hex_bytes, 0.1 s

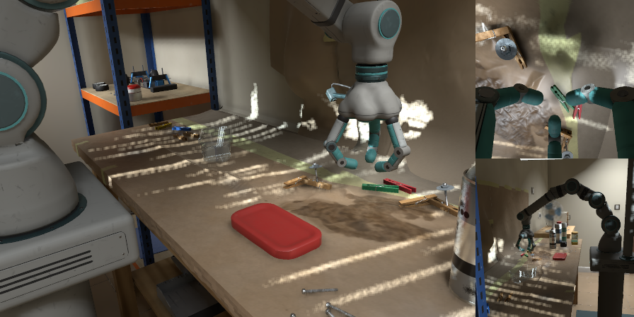R 248 310 788, 0 100 0, 100 0 5, 41, tips 0 -31 161, 26 15 160, -27 15 161. Camera 358, -2 33 95, 100 7 0

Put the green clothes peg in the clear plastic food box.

7F88017F87FF8018E6C66800800800800800800800800800
